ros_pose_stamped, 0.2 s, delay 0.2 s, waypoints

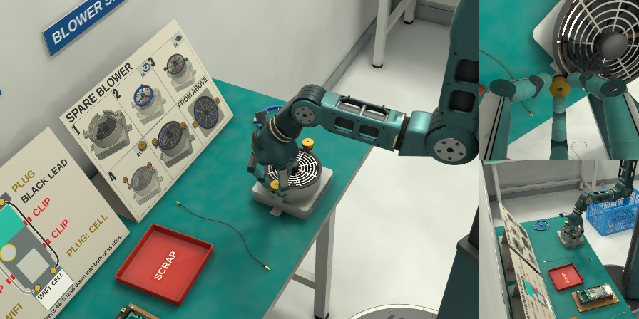R 344 181 92, 1 0 -100, -74 -67 -1, 23, tips 0 -19 152, 18 10 152, -17 10 153. Camera -400 712 1076, 61 -36 -70, -57 -82 -7
pose: {position: {x: 0.3436, y: 0.1814, z: 0.0923}, orientation: {x: -0.915, y: 0.404, z: -0.003, w: 0.002}}
gripper: {position: 0.0232}
thumb: {thumb_x: 0.0000, thumb_y: -0.0194, thumb_z: 0.1522}
index: {index_x: 0.0176, index_y: 0.0102, index_z: 0.1525}
middle: {middle_x: -0.0174, middle_y: 0.0100, middle_z: 0.1528}

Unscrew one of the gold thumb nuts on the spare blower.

pose: {position: {x: 0.3442, y: 0.1810, z: 0.0922}, orientation: {x: -0.922, y: 0.388, z: -0.003, w: 0.001}}
gripper: {position: 0.0057}
thumb: {thumb_x: 0.0000, thumb_y: -0.0103, thumb_z: 0.1485}
index: {index_x: 0.0054, index_y: 0.0030, index_z: 0.1458}
middle: {middle_x: -0.0042, middle_y: 0.0025, middle_z: 0.1462}
